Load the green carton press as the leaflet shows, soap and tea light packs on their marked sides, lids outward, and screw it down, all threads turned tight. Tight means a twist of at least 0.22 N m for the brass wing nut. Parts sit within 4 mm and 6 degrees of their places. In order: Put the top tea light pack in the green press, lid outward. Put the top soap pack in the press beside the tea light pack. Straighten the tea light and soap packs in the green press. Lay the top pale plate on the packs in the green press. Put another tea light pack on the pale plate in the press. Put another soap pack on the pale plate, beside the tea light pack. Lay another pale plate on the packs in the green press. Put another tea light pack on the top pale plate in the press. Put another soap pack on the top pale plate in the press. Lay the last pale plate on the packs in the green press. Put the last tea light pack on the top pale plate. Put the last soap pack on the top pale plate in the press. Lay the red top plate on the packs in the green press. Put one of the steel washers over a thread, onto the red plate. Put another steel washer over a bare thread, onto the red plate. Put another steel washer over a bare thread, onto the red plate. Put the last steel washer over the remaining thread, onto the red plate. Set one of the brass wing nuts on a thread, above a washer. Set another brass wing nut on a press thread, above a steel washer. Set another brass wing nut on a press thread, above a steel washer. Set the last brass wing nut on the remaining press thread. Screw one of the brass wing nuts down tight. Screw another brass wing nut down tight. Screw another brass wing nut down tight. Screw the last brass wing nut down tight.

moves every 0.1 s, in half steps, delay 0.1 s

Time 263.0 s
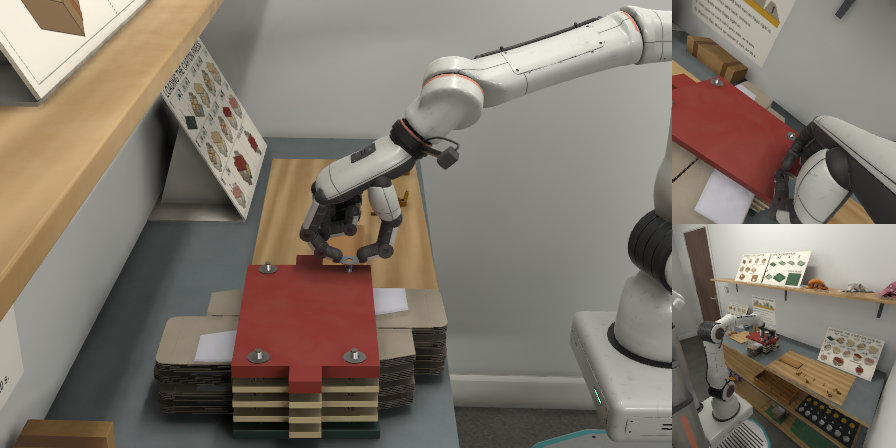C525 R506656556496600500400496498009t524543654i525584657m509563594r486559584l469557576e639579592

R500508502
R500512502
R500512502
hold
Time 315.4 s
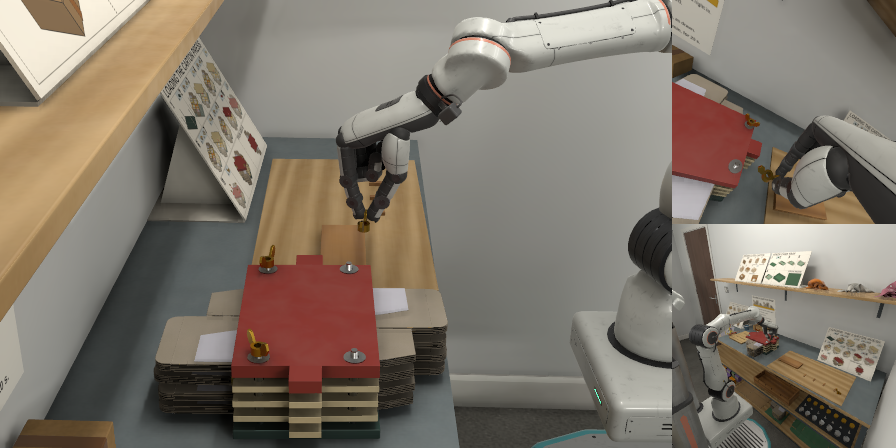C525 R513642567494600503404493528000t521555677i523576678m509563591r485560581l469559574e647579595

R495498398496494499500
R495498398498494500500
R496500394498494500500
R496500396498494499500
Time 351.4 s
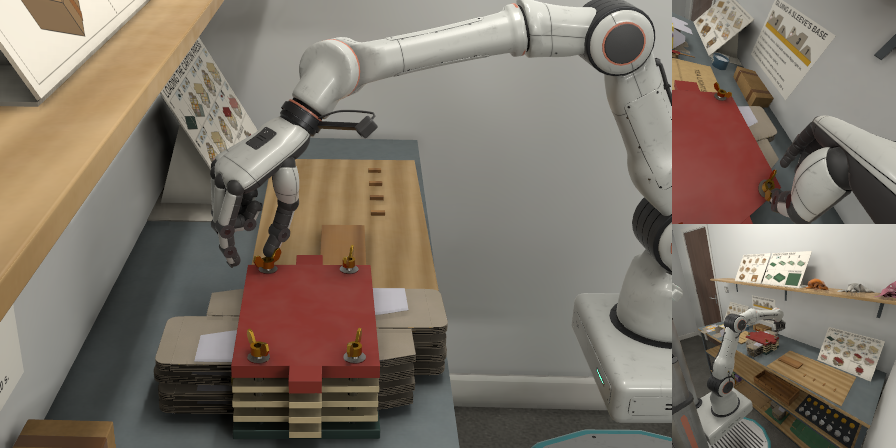C525 R473651554493600496416492446024t517535676i521599678m509562606r486557594l470556585e605577590

R508500457t503496501
R490498459
R474498470t505502500
R461498485t505504500
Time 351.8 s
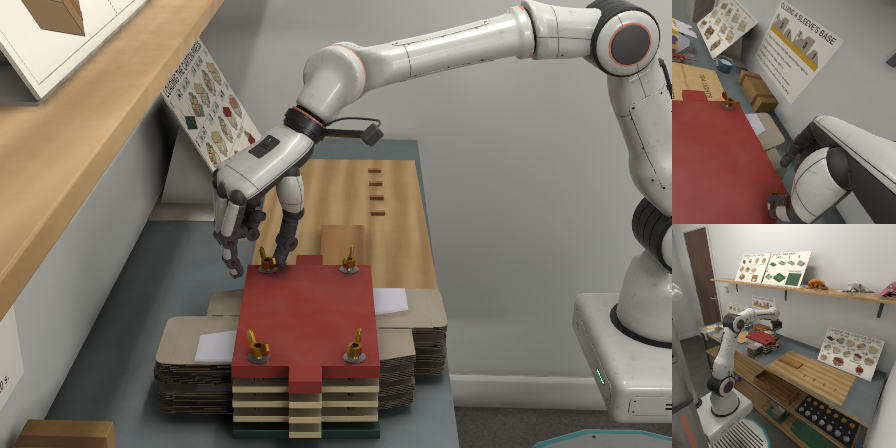C525 R471652546494600496416493446032t520528677i521599678m509562606r486557594l470556585e602579587

R460498504t503506499
R465498523t501507499
R479498538t499507499
R493498545t497505499
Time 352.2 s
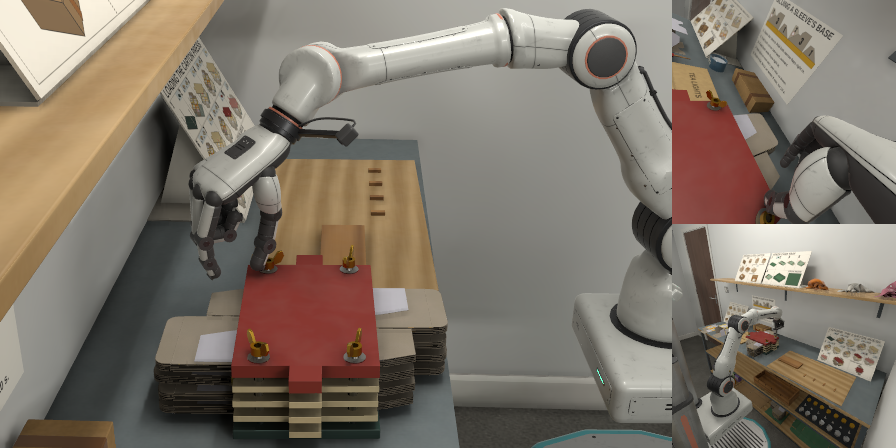C525 R464652548495600496416494446027t526533677i521599678m509562606r486557594l470556585e596582587

R513498544t495502500
R530498536t494499500
R540498521t495496501
R546500501t497494501
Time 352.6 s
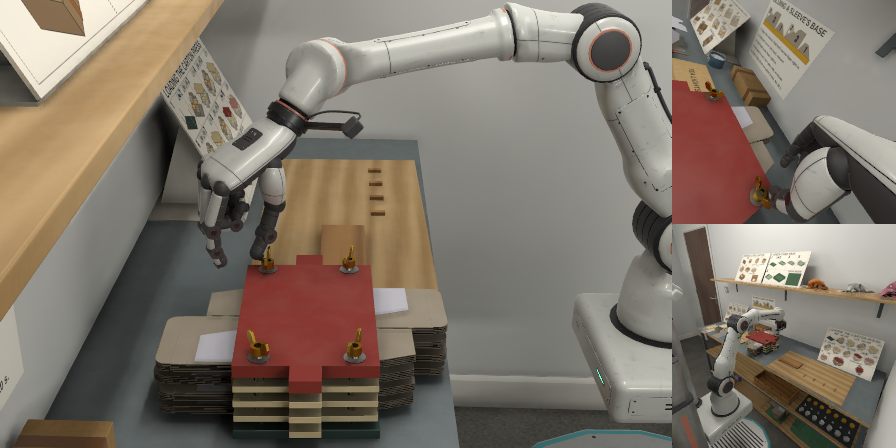C525 R467652556494600496416493446019t521540676i521599678m509562606r486557594l470556585e598580589

R541500481t499493501
R528500466t501494501
R508500459t503496501
R492498459t504498500
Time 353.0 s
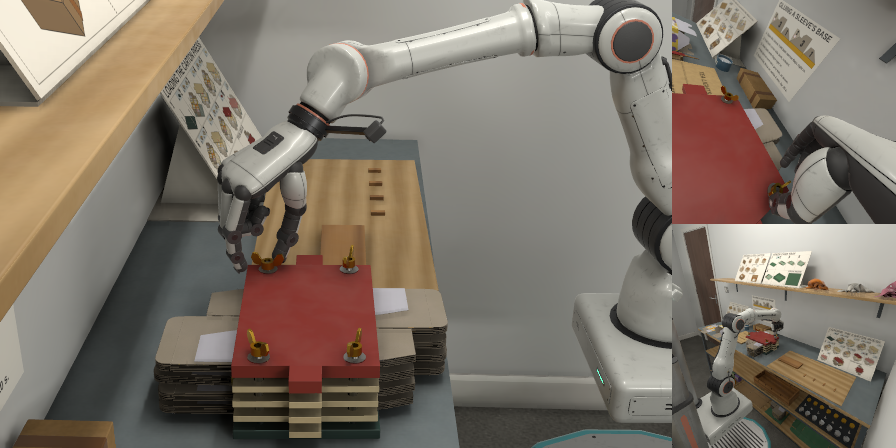C525 R474652550494600496416493446029t517530677i521599678m509562606r486557594l470556585e605577588

R475498467t505501500
R462498481t505504499
R459498502t503506499
R464498521t501508499
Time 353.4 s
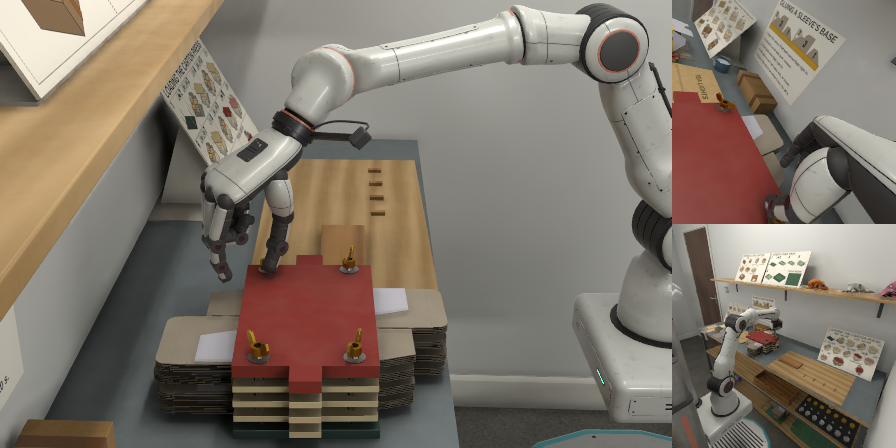C525 R467652546495600496416494446030t524529677i521599678m509562606r486557594l470556585e598581586

R474496537t499507499
R490498544t497505500
R511498545t496502500
R528498538t495499500
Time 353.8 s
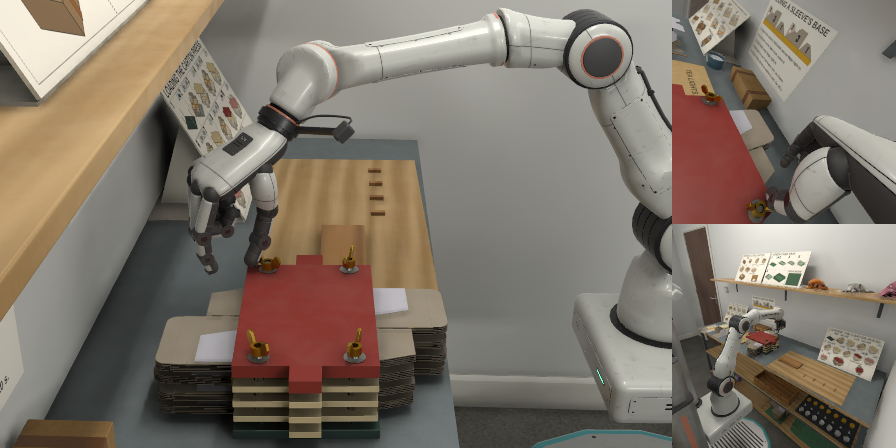C525 R464652552495600496416493446021t525538676i521599678m509562606r486557594l470556585e595582588

R541500523t495496500
R546500503t497494501
R539500482t499493501
R529498468t501494501
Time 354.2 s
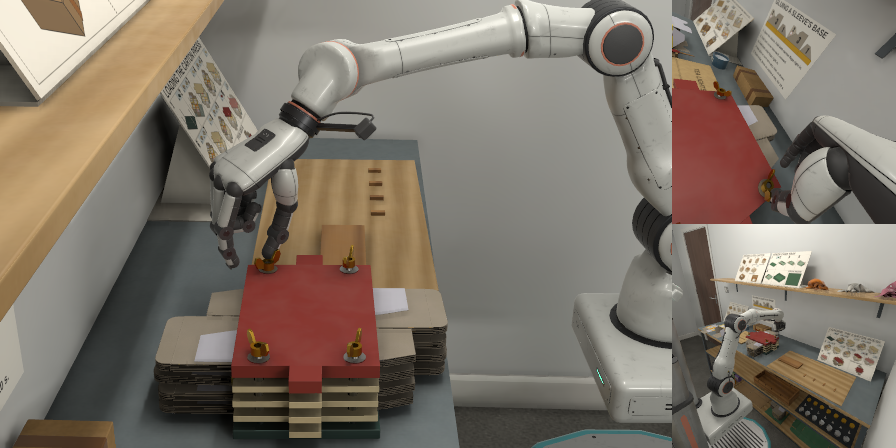C525 R473652555493600496416492446023t518536676i521599678m509562606r486557594l470556585e604577590

R512500458
R495498456t504498501
R477498465t505501500
R464498480t505504500
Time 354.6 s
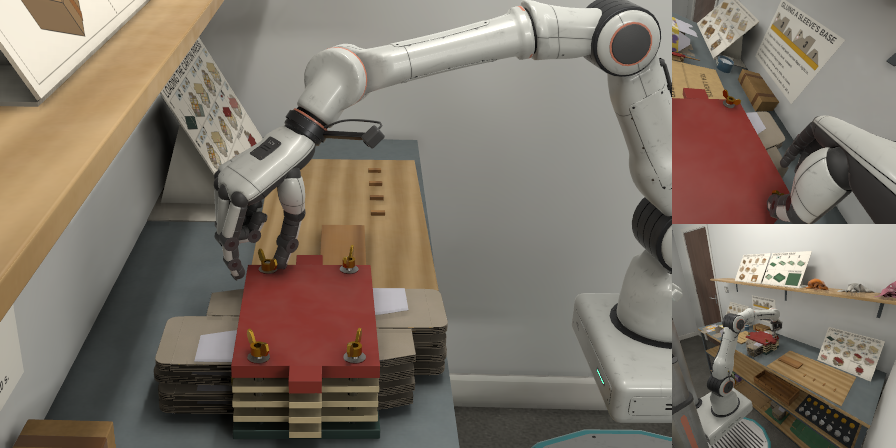C525 R473652547494600496416493446032t519528677i522599678m509562606r486557594l470556585e604578588

R459498500t503506499
R463498516t501507499
R477498516t499507499
Rt497505499
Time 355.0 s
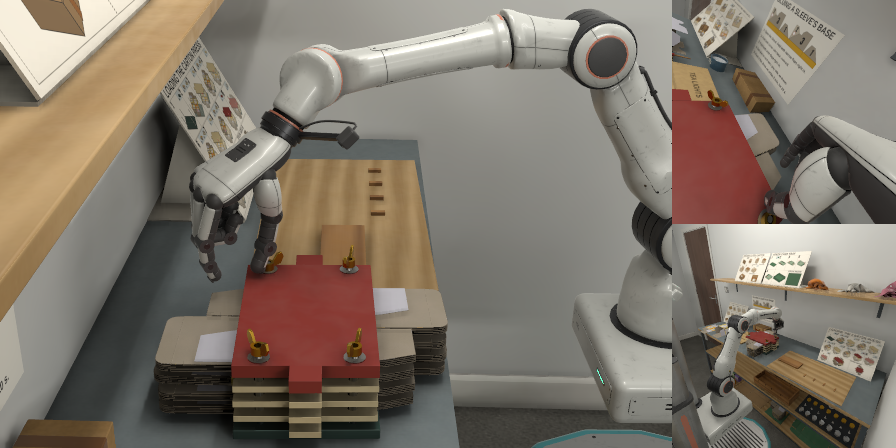C525 R464653547495600496416494446027t525533677i521599678m509562606r486557594l470556585e596582587

R501496504
Rt496501500
hold
Rt496499500
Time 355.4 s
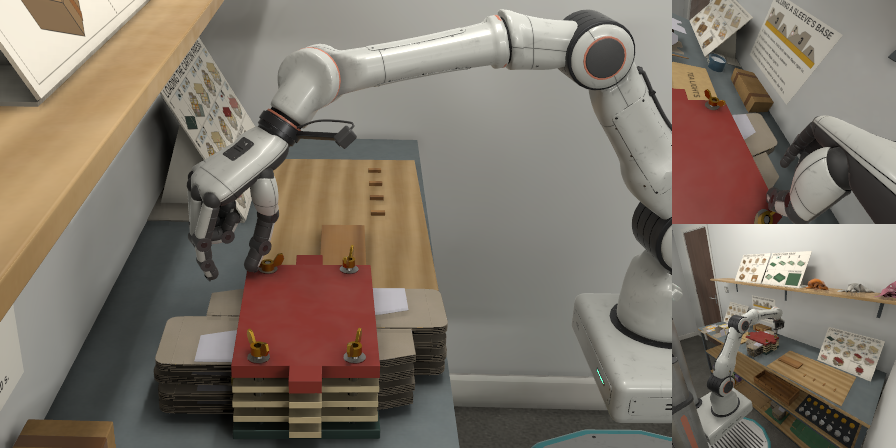C525 R464652547494600496416493446023t523536676i521599678m509562606r486557594l470556585e595582587

hold
R501498506t497498500
R499498521t497498500
R499498537
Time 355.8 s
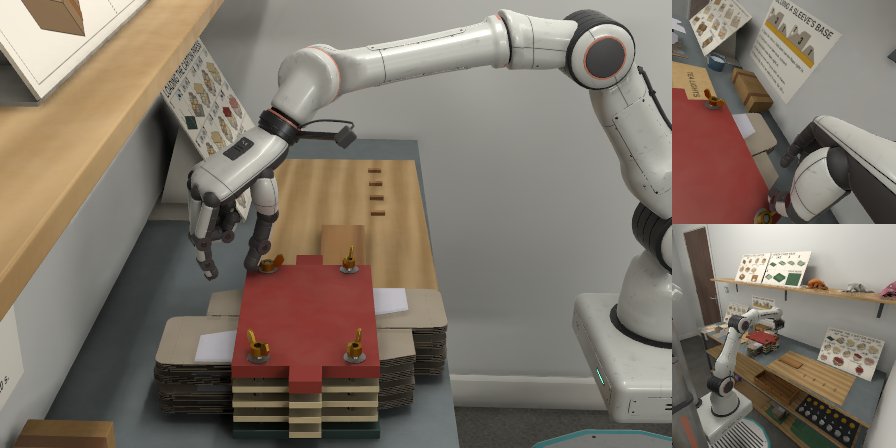C525 R464652549494600496416493446024t522536676i522599678m509562606r486557594l470556585e595582587

R509498545500500500500t497497501
R526500537
R538500521t498496501
R546500503t499495500
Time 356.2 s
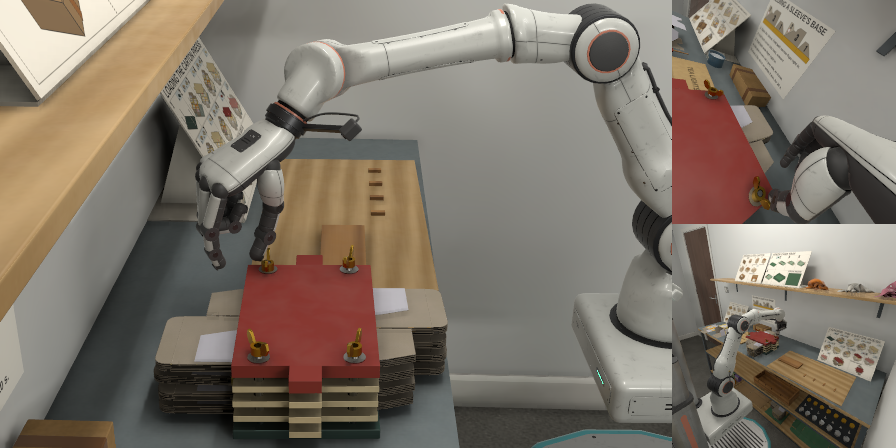C525 R468653556494600496416493446024t519536677i521599678m509562606r486557594l470556585e600579590

R541500483t501496500
R529498470t502496500
R515498463t504497501
R504498466t505499501
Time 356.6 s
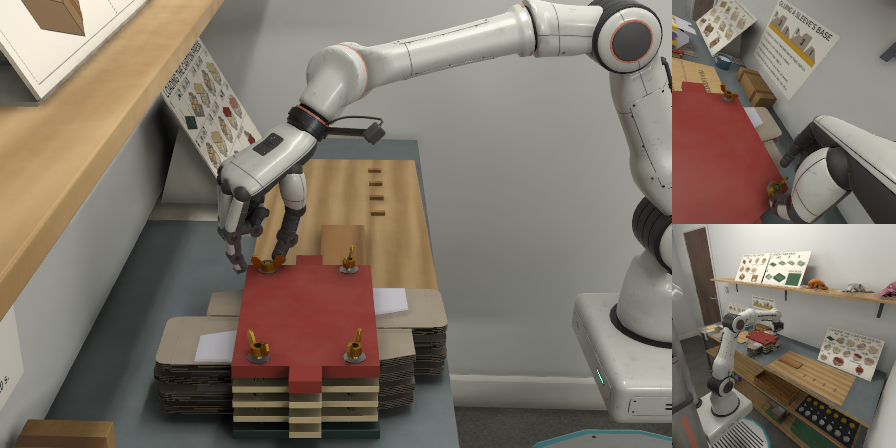C525 R474653551494600497416493446029t516530677i521599678m509562606r486557594l470556585e605577589

R497500472t507501500
R495498479t508504500
R495496487t508507499
Rt506509499
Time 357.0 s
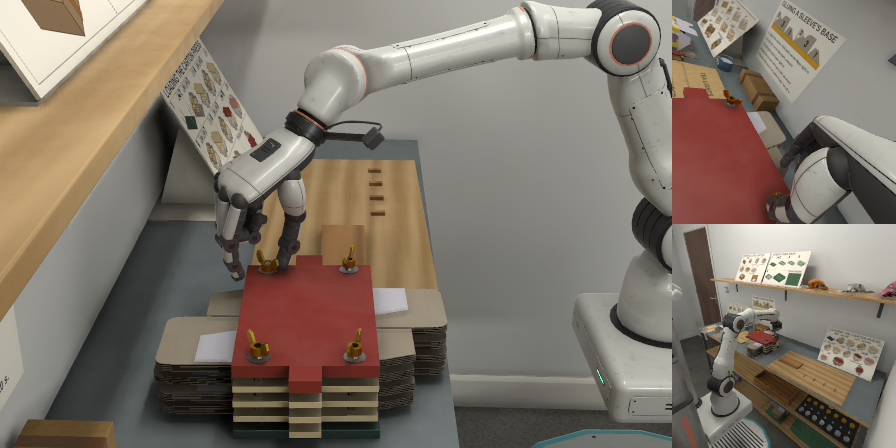C525 R473653547494600497416493446033t521526677i521599678m509562606r486557594l470556585e604578587

Rt505510499
Rt503511499
hold
Rt502510498
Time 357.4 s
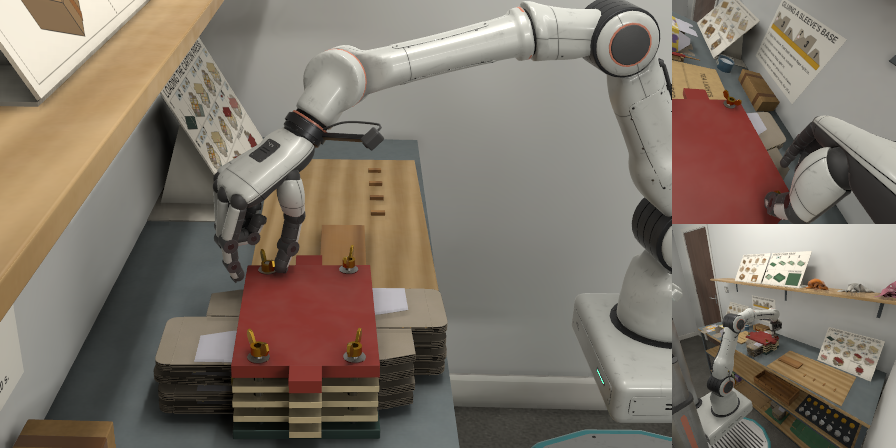C525 R473653547494600496416493446028t523531677i521599678m509562606r486557594l470556585e604578587

Rt501510498
Rt500509498
R494496493
R487496489
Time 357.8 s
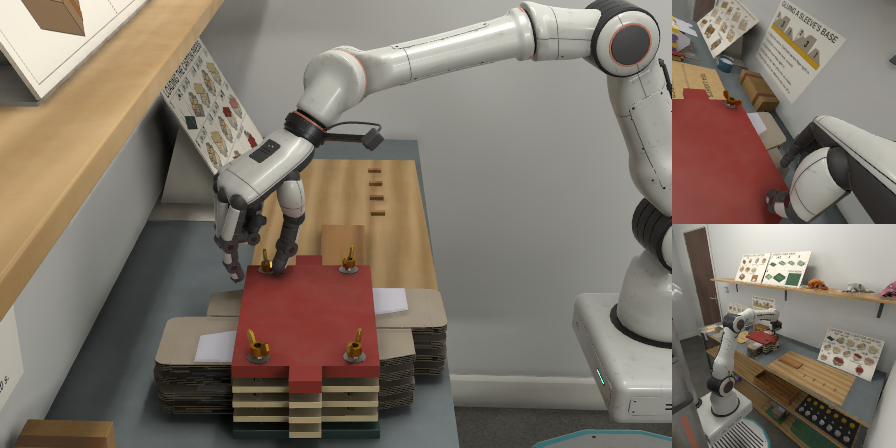C525 R473653547494600496416493446026t523534676i521599678m509562606r486557594l470556585e604578587

R483496490t500507499
R484496494t499507499
R489496497t498507499
R494496500
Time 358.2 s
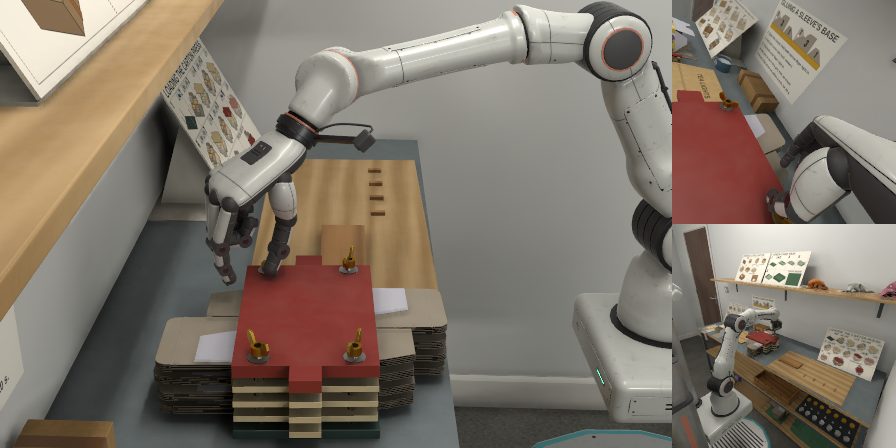C525 R470653545495600496416494446025t524535676i521599678m509562606r486557594l470556585e600580586

hold
Rt497506499
hold
R490496502t497505499
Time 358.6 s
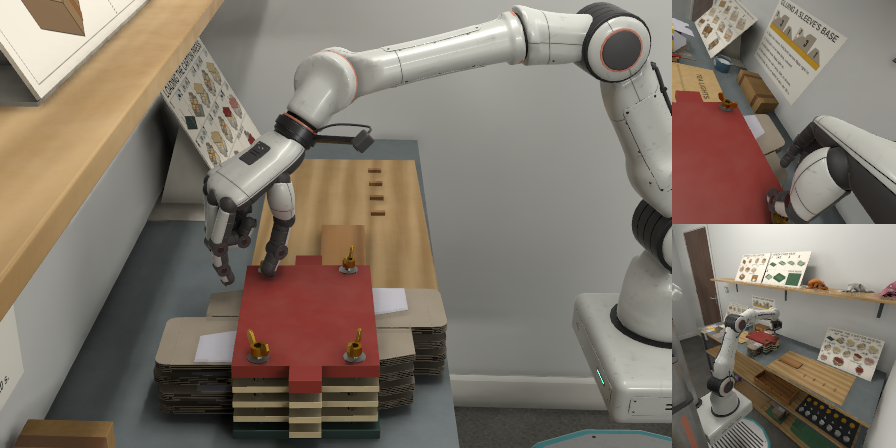C525 R470653545495600496416493446024t523535676i521599678m509562606r486557594l470556585e600580586

R480496503t497505499
R479496505
R481496507t496505499
R487496507
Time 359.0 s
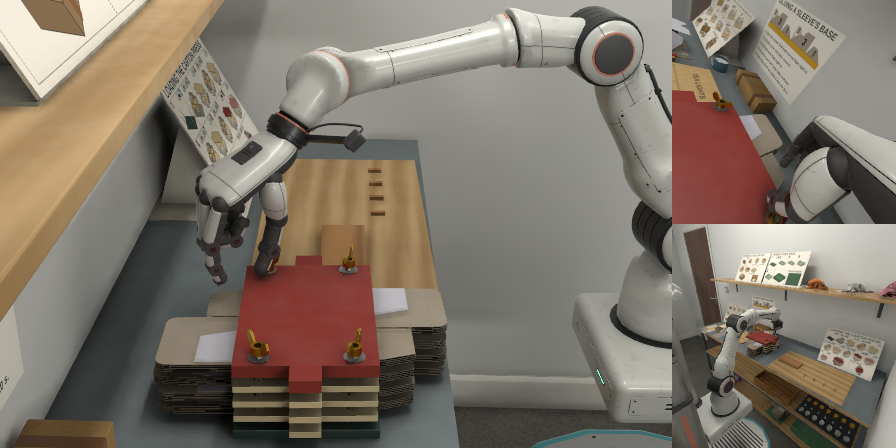C525 R467653545495600496416494446025t523535677i521599678m509562606r486557594l470556585e597581586

hold
Rt495504499
hold
hold
R492496510t494503500
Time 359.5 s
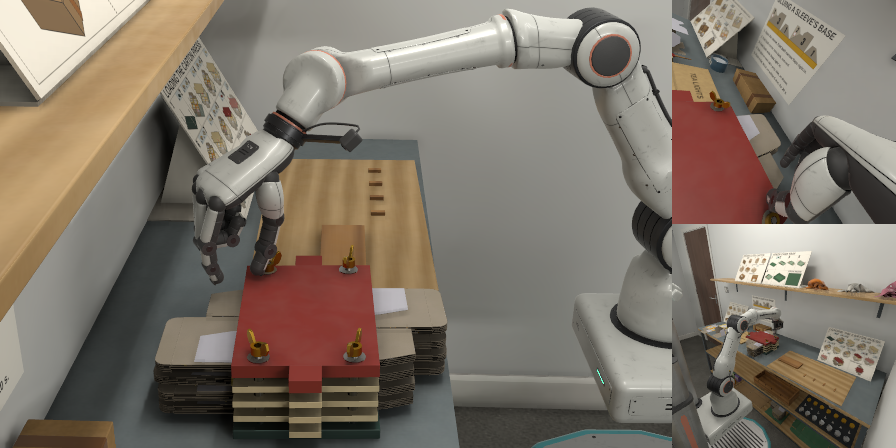C525 R466653545495600496416493446024t523535676i521599678m509562606r486557594l470556585e597581586

R486496516
R486498518t494503499
R488498519
Rt491502499
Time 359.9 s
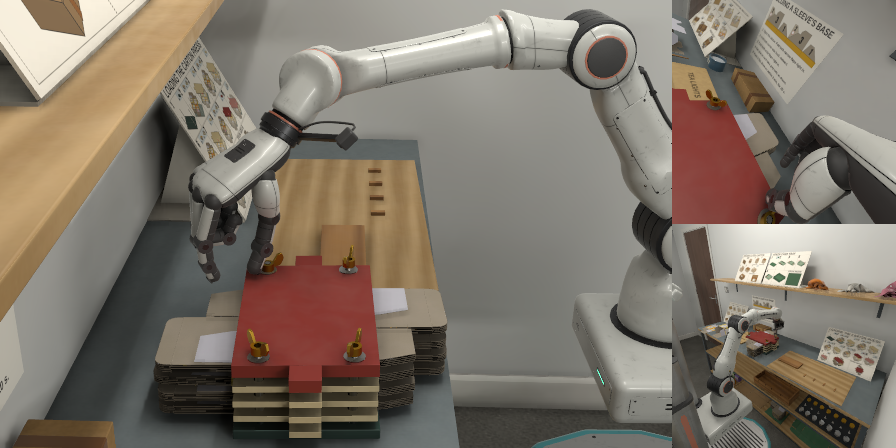C525 R465653547495600496416493447025t524535677i521599678m509562606r486557594l470556585e596582587

R493498514t489502499
Rt487501499
Rt486501499
Rt485501499
R492498518t484501498
R491498523t483501498
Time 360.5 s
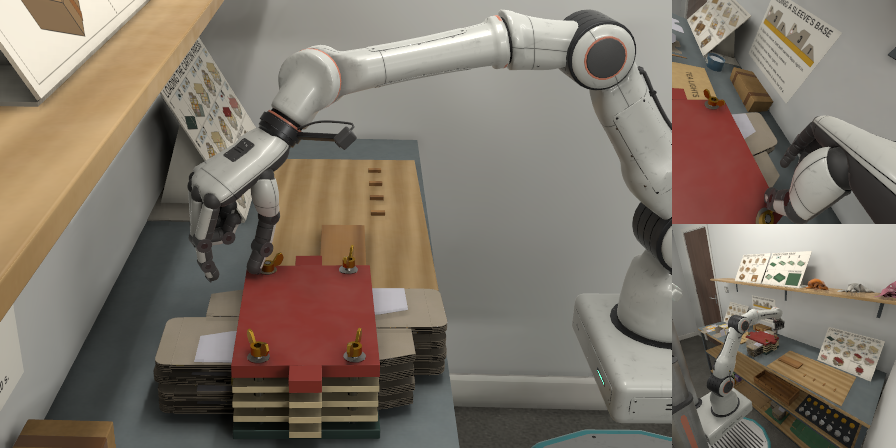C525 R464653547495600496415493447024t526535677i521599678m509562606r486557594l470556585e595582587

R492498527t482500498
R493498529t480499498
Rt478498499
R490496525t476496499
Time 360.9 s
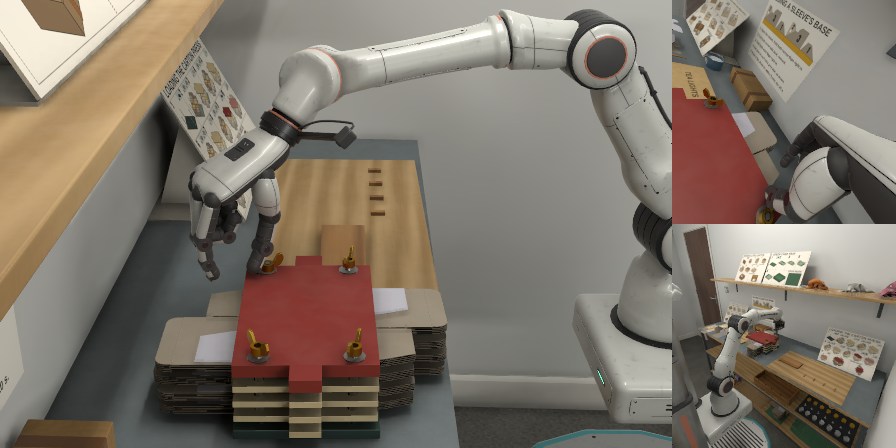C525 R465653548495600495415493448021t528538676i521599678m509562606r486557594l470556585e596582587

Rt475495499
Rt473494498
R489498523t472493498i500501500
R490498517t470492497
R492496510t469491497
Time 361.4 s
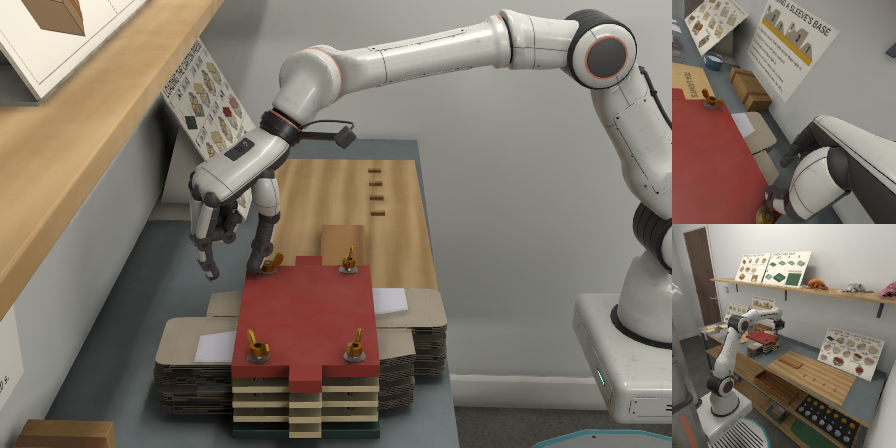C525 R464653548495600495415493448024t527536676i522600678m509562606r486557594l470556585e596582587

R495494505t470492497
R497490505t472493497
R498480509
R499466511t477494497
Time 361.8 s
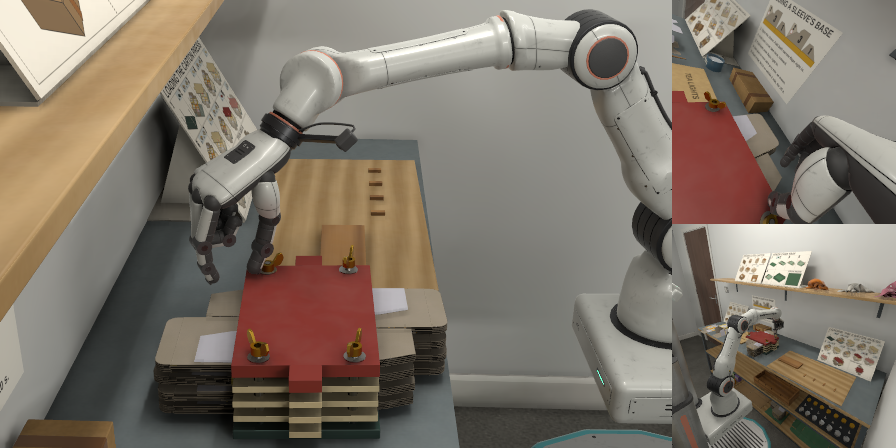C525 R465653546495600496415493448027t518533676i522600678m509562606r486557594l470556585e596582586

R501448510
R507440502t480495497
R525460477t483495498
R550488438t514502502
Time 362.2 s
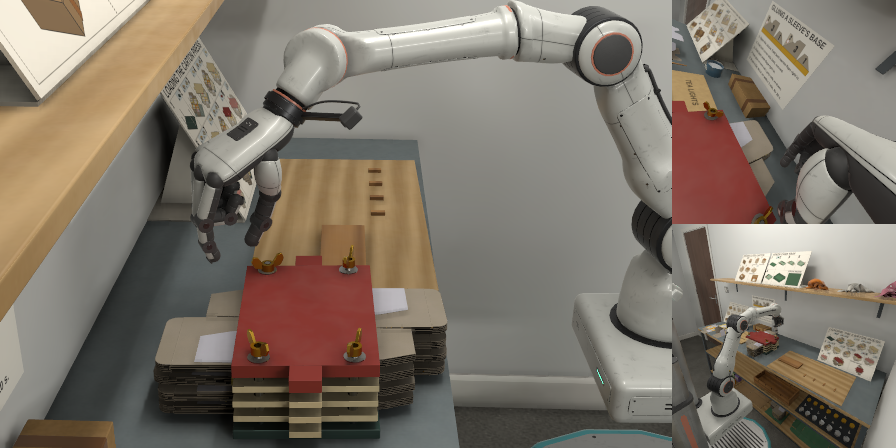C525 R467643544494600496416493447032t498528674i522600678m509562606r486557594l470556585e599580586

R561500423t521505503
R564498420t519505502
R561498425
R561498425t504501500
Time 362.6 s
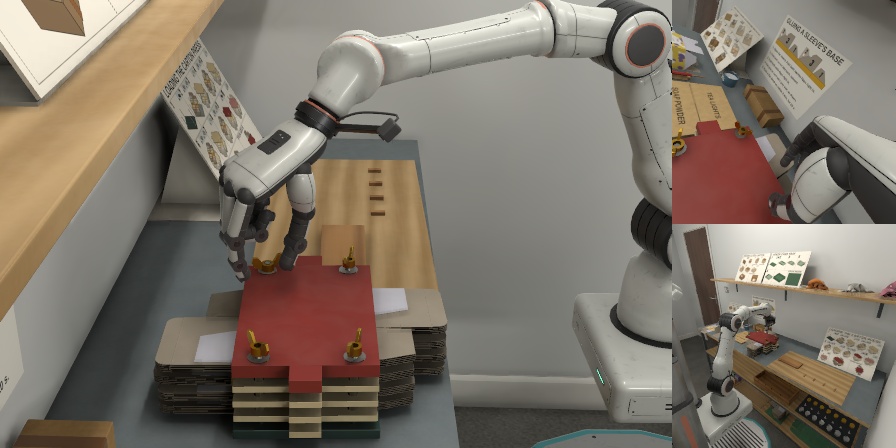C525 R481644526494600496416493446028t520532677i522600678m509562606r486557594l470556585e609576583

R561498425
R563498422
R560498427
R560498429
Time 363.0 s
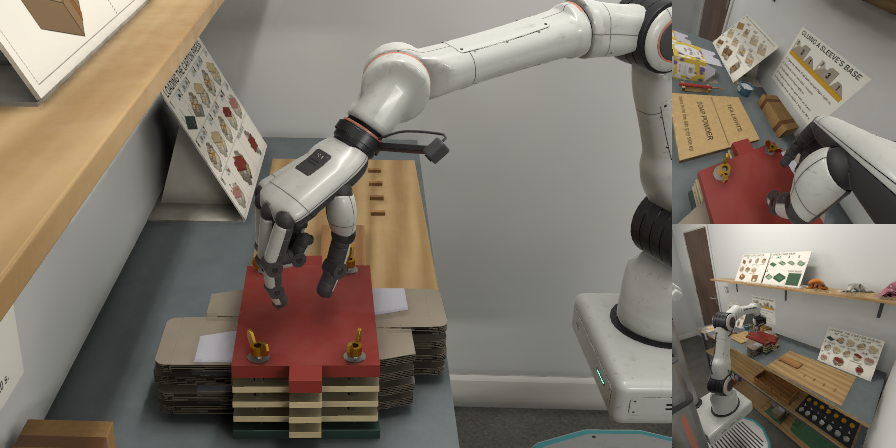C525 R492644511494600497416493446027t521533677i522600678m509562606r486557594l470556585e614574581

R550498444
R533498461
R518498481
hold
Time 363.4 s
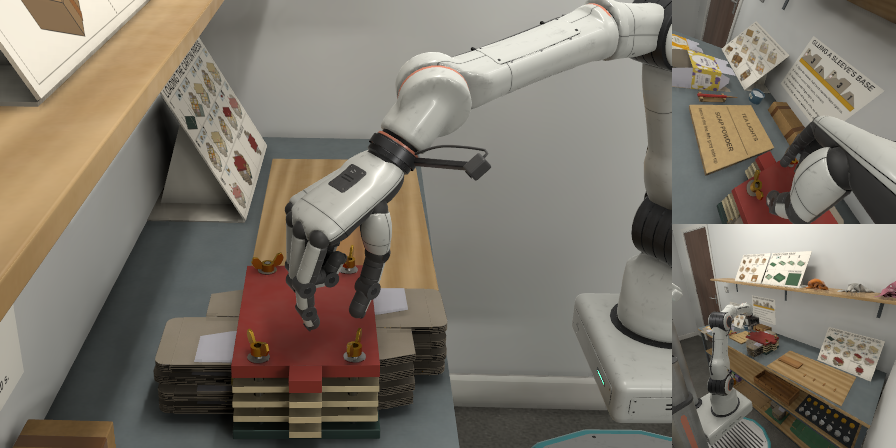C525 R501644499493600497416493446027t521533677i522600678m509562606r486557594l470556585e618573579

R502498501
hold
R500498500
R488498495
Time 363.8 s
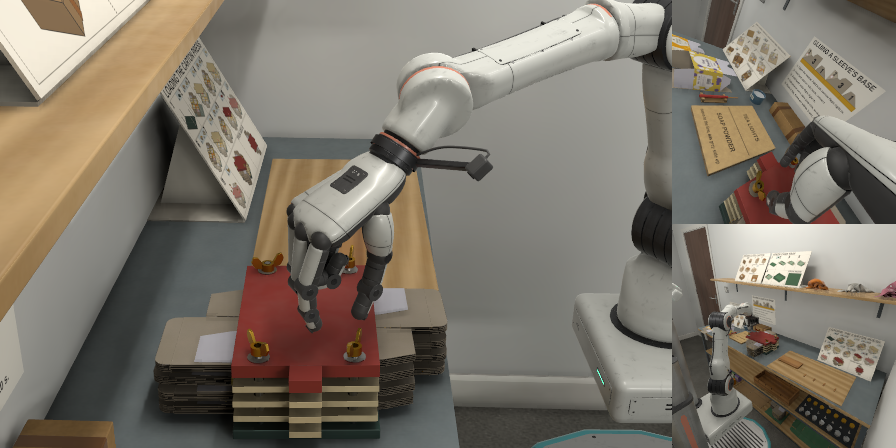C525 R501644499494600496416493446027t521533677i522600678m509562606r486557594l470556585e618573579

R474502488
R475512490
R484524494
R496528499
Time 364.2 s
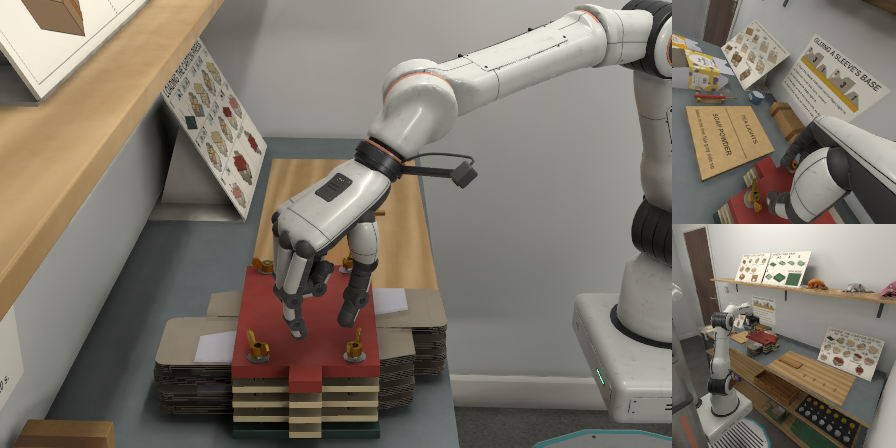C525 R497646497494600497416494446027t521533677i522600678m509562606r486557594l470556585e614575576

R502526501
R512514505
R523502509
R534498504
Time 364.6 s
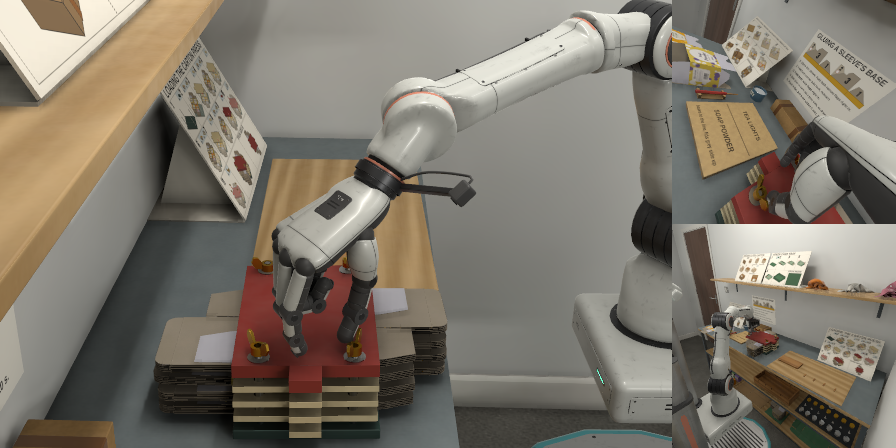C525 R498651497494600496416493446026t521534676i522600678m509562606r486557594l470556585e615575577

R539498492
R533498477
R525498467t502498501
R507498461
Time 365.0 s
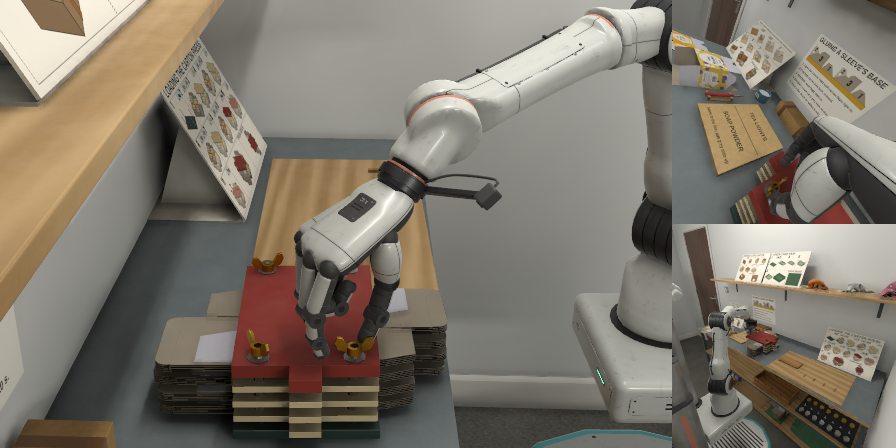C525 R505651493494600496416493446028t519532677i522600678m509562606r486557594l470556585e618574577

R488498460t503500500
R472498470t503502500
R462498487t503504499
R459498508
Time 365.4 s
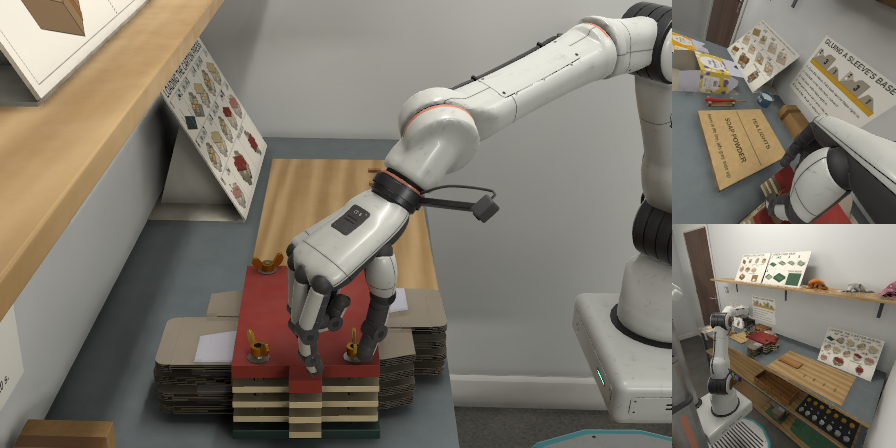C525 R501651486494600497416493446031t522529677i522600678m509562606r486557594l470556585e614576573

R463498524t500505499
R479498538498500500500t498504499
R495498547t497504500
R513498544t495502500
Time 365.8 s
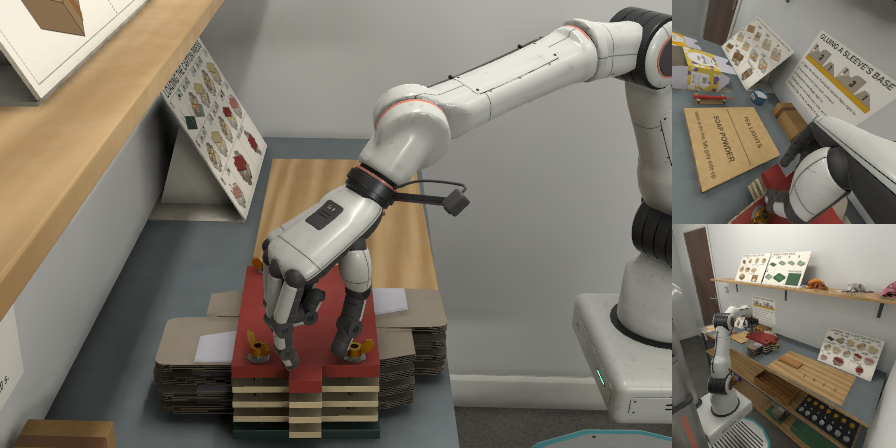C525 R495651491495600496416494446026t526534676i522600678m509562606r486557594l470556585e610578572

R530500536t494499500
R542500518t495496500
R548500500t497494501
R540500479t499494501
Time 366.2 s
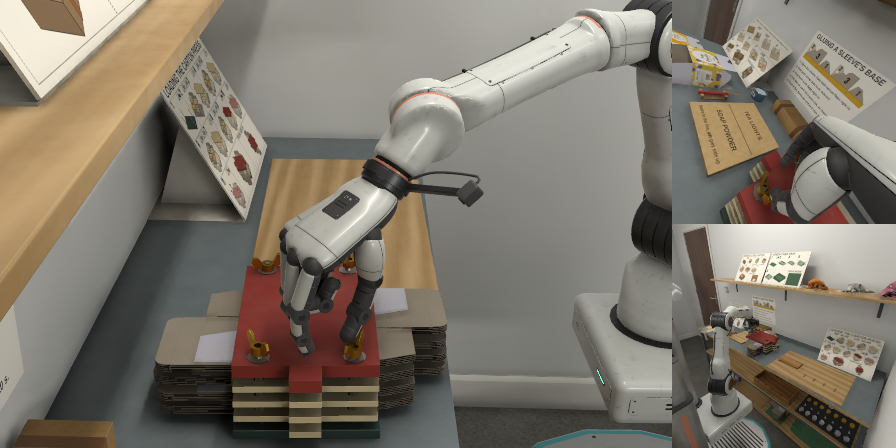C525 R502651497494600496416493446023t518537676i522600678m509562606r486557594l470556585e617574577

R528498466t501494501
R508498459t503496501
R490498459t505498501
R474498470t506501500
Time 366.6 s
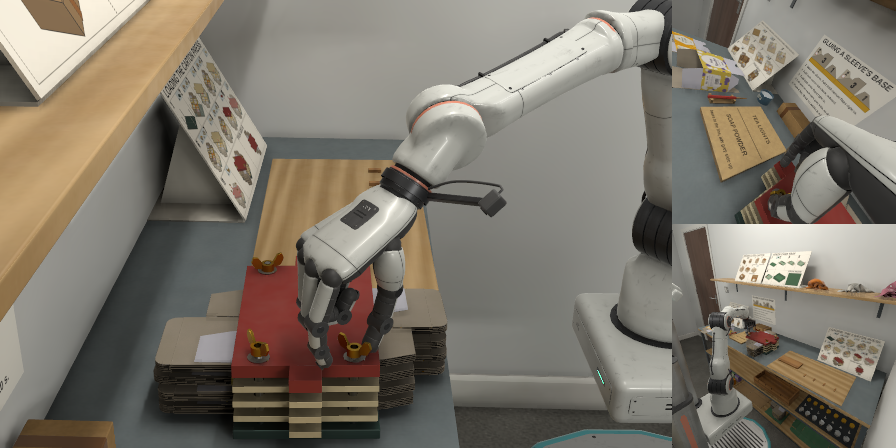C525 R504652490494600496416493446031t517529677i522600678m509562606r486557594l470556585e617574576

R463498485t505504500
R458498506t503506499
R462498522
R476496537t499506499
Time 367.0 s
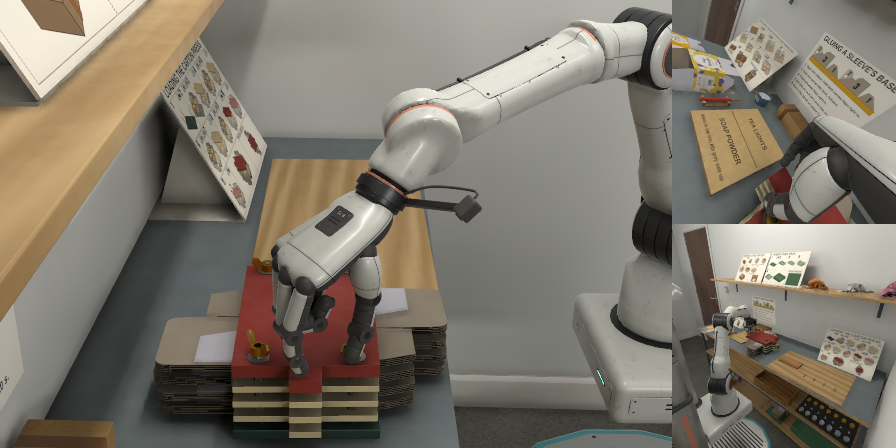C525 R496652488495600497416494446029t525531677i522600678m509562606r486557594l470556585e609578571

R493496545t497505499
R513498544t495503499
R530500536t494500500
R542500520t494497500
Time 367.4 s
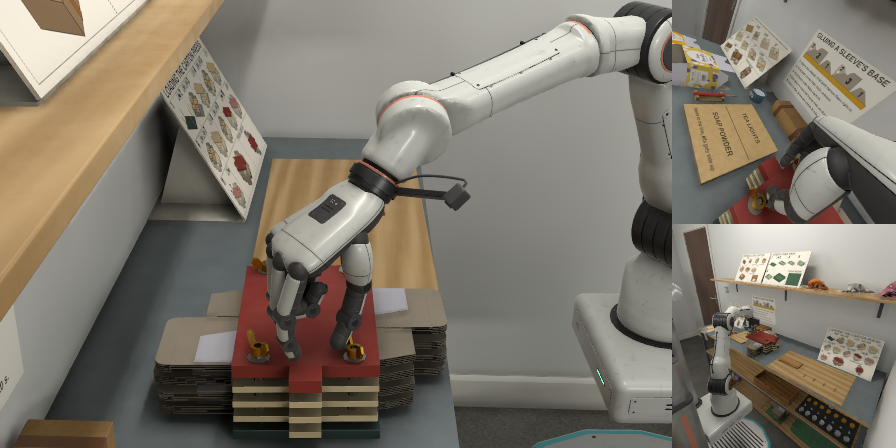C525 R497652496494600496416493446021t523539675i522600678m509562606r486557594l470556585e613575576

R546500503t496494501
R541500481t499494501
R528500466t501494501
R511498460t503496501
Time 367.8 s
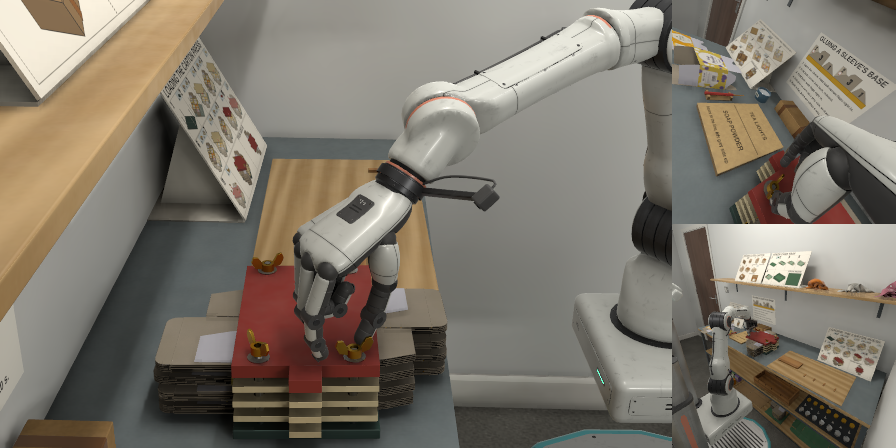C525 R505652493494600496416493446028t517532676i522600678m509562606r486557594l470556585e618574577

R492498459t504498501
R474498470t505501500
R463498485t504503500
R460496504t503505500
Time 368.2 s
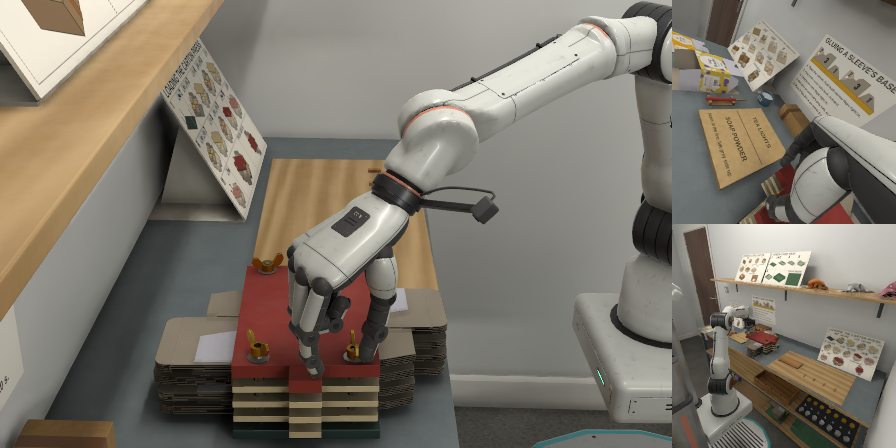C525 R500652486495600497416494446033t522527677i522600678m509562606r486557594l470556585e612577572

R462498522t501506499
R474498536t499506499
R490498544t497505499
R511496545
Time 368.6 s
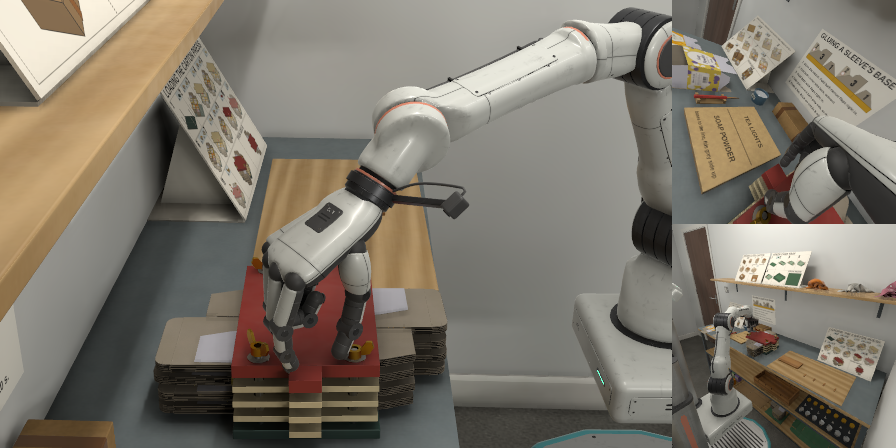C525 R494652492495600496416493446025t526535676i522600678m509562606r486557594l470556585e610577573

R528498538t495500500
R542500520t495497500
R546502503t497495501
R541500483t499494501
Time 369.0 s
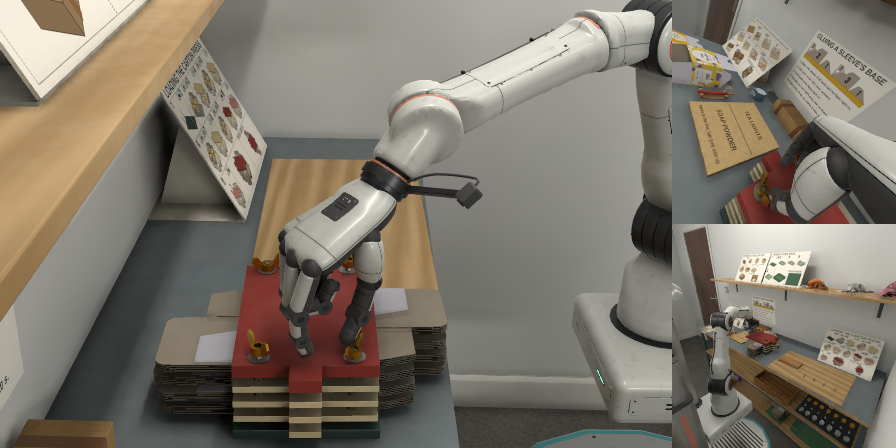C525 R502652497494600496416493446023t519537676i522600678m509562606r486557594l470556585e617574577

R529498468t501494501
R512498460t503496501
R494498458t505498500
R475498467t505501500
